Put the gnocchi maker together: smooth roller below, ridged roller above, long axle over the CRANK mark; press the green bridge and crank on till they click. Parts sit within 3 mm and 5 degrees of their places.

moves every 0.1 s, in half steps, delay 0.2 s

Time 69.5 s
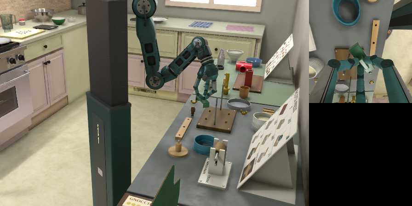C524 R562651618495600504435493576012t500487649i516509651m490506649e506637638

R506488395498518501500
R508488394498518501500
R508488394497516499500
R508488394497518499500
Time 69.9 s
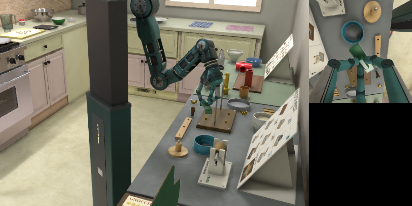C524 R564648592494600504448494585012t500487649i516509651m490506649e513634629

R508490394498518501500
R508490394498518501500
R509490396497518499500
R509492396497520499500
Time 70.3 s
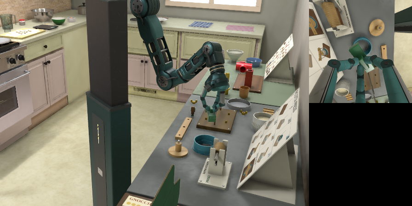C524 R565647572494600504458494591012t500487649i516509651m490506649e520629617

R509496396498522501500
R509500396498524501500
R509508406497524499500
R507518422497522499500
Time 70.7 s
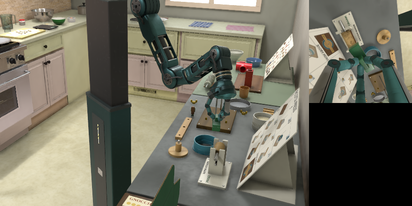C524 R566646548495600505474494596012t500487649i516509651m490506649e526621603

R507526456
R503528488497504499500
R502518504
hold
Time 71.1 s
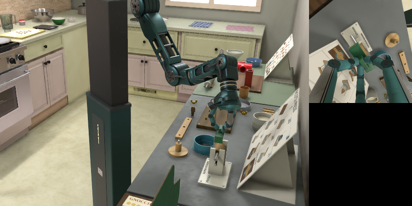C524 R567652537496600505484494599012t500487649i516509651m490506649e527618598

R501500502
hold
hold
hold
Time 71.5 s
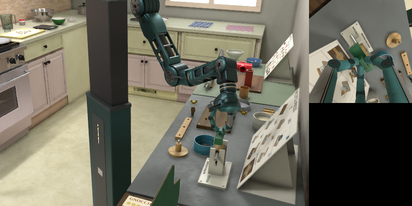C524 R568652538496600504484495599012t500487649i516509651m490506649e527618599

hold
hold
hold
R500508500503502501500
R501518497503504503500
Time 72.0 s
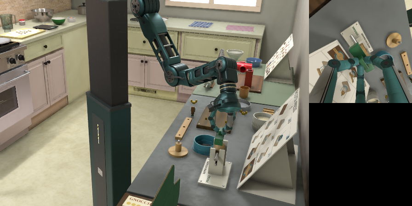C524 R568652538496600504484495599012t500487649i516509651m490506649e527618599

R501518497503504501500
R500514500
hold
hold
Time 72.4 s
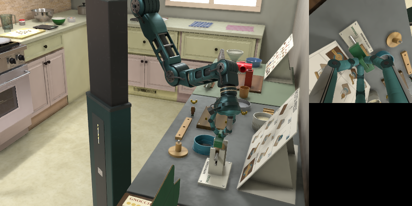C524 R568655537495600506486493599012t500487649i516509651m490506649e527618598

hold
R500500500
hold
hold
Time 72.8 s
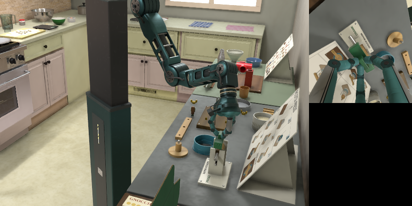C524 R568656537495600506486493599012t500487649i516509651m490506649e527618599

hold
hold
R500502500
R500506500
R500508500
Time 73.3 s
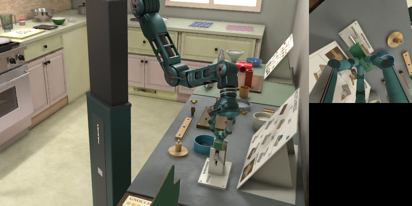C524 R568656537495600506486493599012t500487649i516509651m490506649e527618599

R500510500
R500510500
R501510502
R499510503
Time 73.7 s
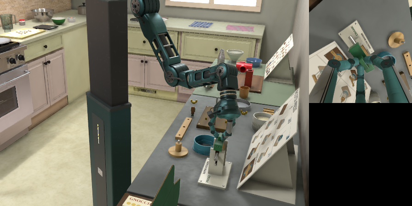C524 R568658537495600506486493599012t500487649i516509651m490506649e526618599

R500510500
R499510498
R500510500
R500510500
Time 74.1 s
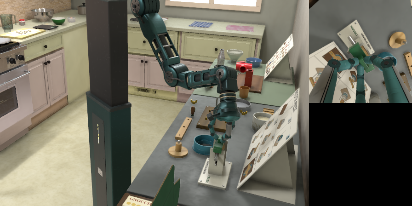C524 R568661537495600506486493599012t500487649i516509651m490506649e526619599

R500508500
hold
Rt500515491
hold
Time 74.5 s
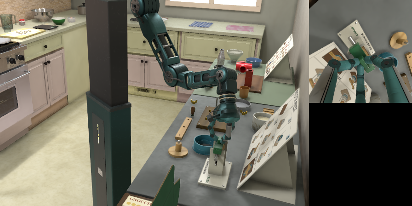C524 R568662537495600506486493599011t500489648i516509651m491505648e526619599

hold
R499510503
R501516502
R501520502
R498522501
R498524501
Rm520489485
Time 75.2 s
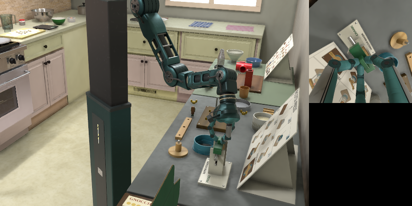C524 R568662537496600506486494599010t500489648i517510651m491505648e526619599

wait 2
R498516501
R498508501
R498500501
R498494501
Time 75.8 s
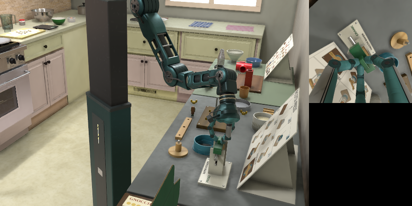C524 R568662537495600506486494599010t500489648i517510650m491505648e526619599

hold
hold
R498496501t500514492i471483481
R498498501t500508495i478487487m512493491
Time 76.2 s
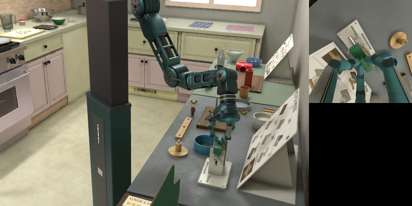C524 R568662537495600506486493599010t500489648i517510651m491505648e526619600

R498500501t500494501i494496497m498501500
Rt500485504i505503501m487508504
Rt500484504i507504501m485509504
R500498500t500486504i507504502m484509504
R502486499t500496501m493504502
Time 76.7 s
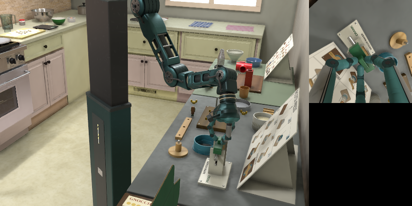C524 R567662537495600506486493599028t500477651i520512651m482510651e526619600

R503470501i501501500m499501500
R501454502t500502500m502499500
R498448501
R498464501
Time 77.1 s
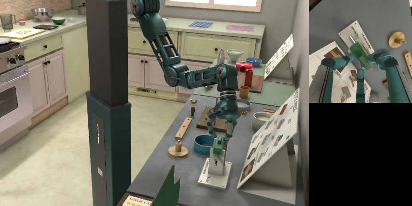C524 R568656537495600506486493599039t500472653i524514652m476514652e527618599

R500488500
hold
hold
R499496529497496499500
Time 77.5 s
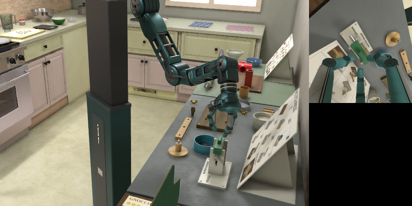C524 R568651537495600506486493599037t500473653i523514652m477513652e528617598

R496492561497492499500
R491492589497490497500
R489492605497488497500
R490498611495486498500
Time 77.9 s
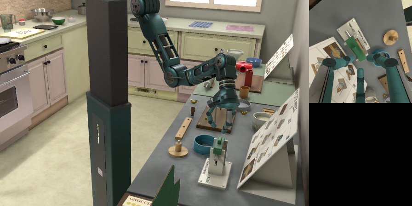C524 R567650552497600503480496598037t500473653i523514652m477513652e525623605

R492506611495486498500
R492510611497486497500
R492512611497486497500
R490516611497486497500
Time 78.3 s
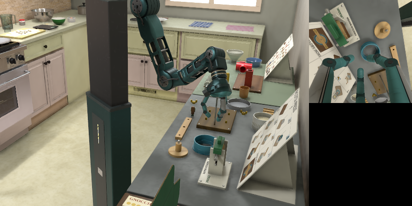C524 R565650573499600499471501596037t500473653i523514652m477513652e517632621

R489518610497486497500
R491518609497486497500
R491520609497486497500
R490520607498486496500
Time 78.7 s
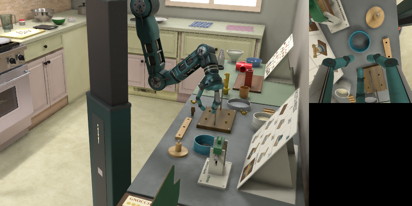C524 R564654597501600495461505592037t500473653i523514652m477513652e506637634

R491520609498486496500
R491522609497486497500
R491524609497484497500
R493524608498484496500
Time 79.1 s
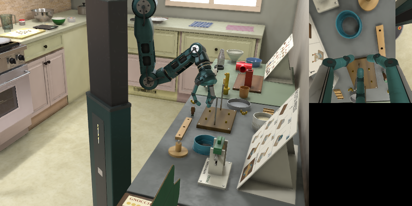C524 R562658620505600492451510587037t500473653i523514652m477513652e495638640

R493526608498484496500
R493526608497484497500
R493528608497484497500
R495530607498484496500
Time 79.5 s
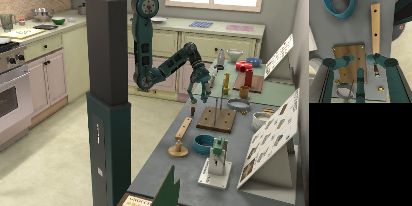C524 R560664647509599488440515579037t500473653i523514652m477513652e491638640

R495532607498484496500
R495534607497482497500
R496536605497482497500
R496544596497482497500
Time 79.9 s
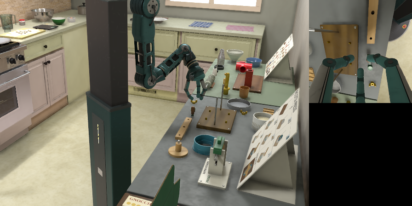C524 R559670667513598487432519571037t500473653i523514652m477513652e494638644

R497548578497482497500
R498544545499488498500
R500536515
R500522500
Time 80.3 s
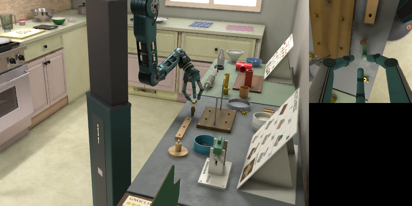C524 R558680683517597485425523562037t500473653i523514652m477513652e497637649

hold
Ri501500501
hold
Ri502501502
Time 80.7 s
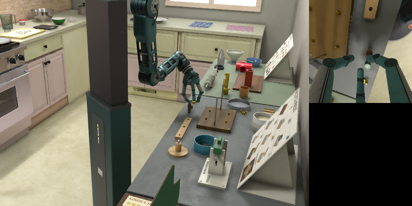C524 R558683684517597486425522562036t500473653i522513651m477513652e497637649

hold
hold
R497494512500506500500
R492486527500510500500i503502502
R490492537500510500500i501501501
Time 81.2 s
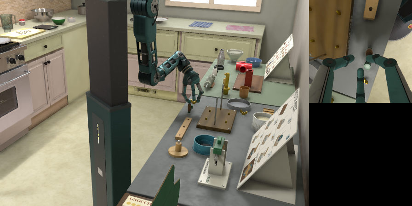C524 R558682684517598486425522562036t500473653i522513652m477513652e497637650

R490504537500508500500i500500499
R491510530
R493510518
R497504508
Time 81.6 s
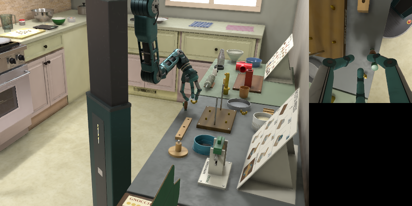C524 R556682691516597484429522567037t500473653i524514653m477513652e500636656

hold
hold
hold
hold
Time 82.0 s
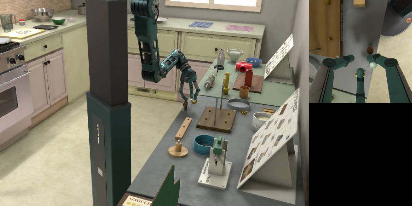C524 R555683693516598485429522567037t500473653i523514652m477513652e500636657

R494494507500490500500
R487490515500480500500
R477490523500474500500
R472494530500474500500
R472504530500482500500
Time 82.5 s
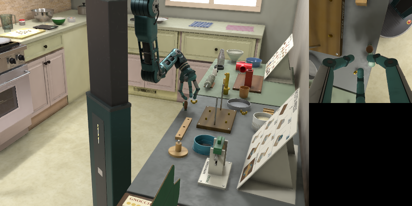C524 R553681695517597486423522560037t500473653i523514652m477513652e498636655

R478514525
R489512514
hold
hold
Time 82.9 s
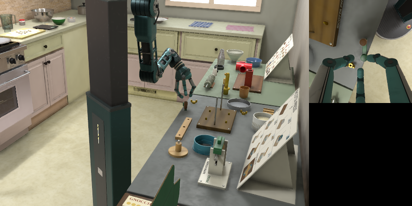C524 R548683701519597488417523552037t500473653i523514652m477513652e497636656

hold
hold
hold
hold
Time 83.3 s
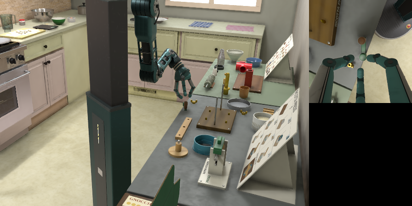C524 R548683701519597488417522552037t500473653i523514652m477513652e497636656

R500504500
R500510500
R500512500
R500512500
R500512500
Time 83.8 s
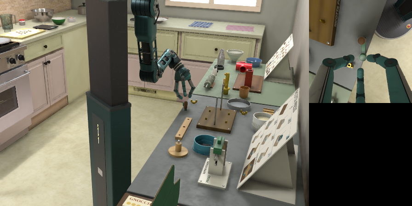C524 R548685701519597488417522552037t500473653i523514652m477513652e497636656

R500512500
R500510500
R500510500
R500512500
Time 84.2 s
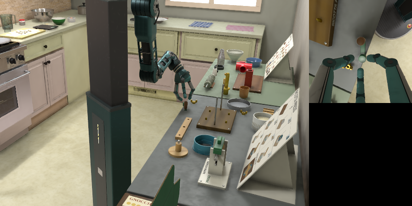C524 R548687701519597488417522552037t500473653i523514652m477513652e497636656

R500512500
R500510500
R500510500
R500512500
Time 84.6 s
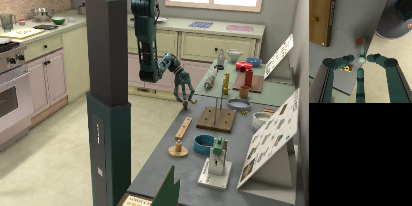C524 R548689701519597488417522552037t500473653i523514652m477513652e497636656

R500512500
R500510500
R500510500
R500512500
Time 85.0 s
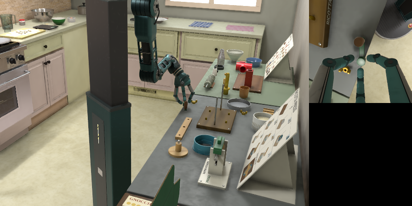C524 R548692701519597488417522552037t500473653i523514652m477513652e497636656

R500510500
R500506500
hold
hold
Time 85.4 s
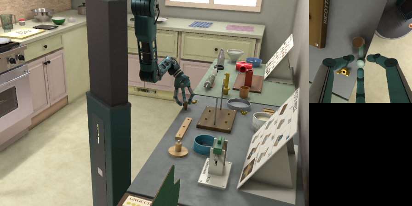C524 R548694701519597488417522552037t500473653i523514652m477513652e497636656

Rt500503500i499499500m502499500
Rt500509500i494496500m507496500
Rt500512500i490494500m510494500
Rt500506500i491495500m505497500
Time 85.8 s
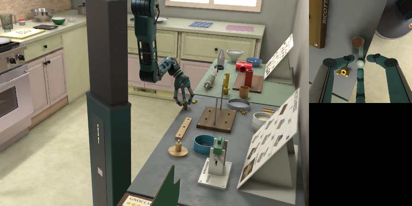C524 R548694701519597488417522552032t500477653i522513652m479512653e497636656

Rt500501499i496498500m501500499
Rt500507497i496497497m507496496
Rt500516493i486492491m518489490
Rt500519491i481489488m522487487
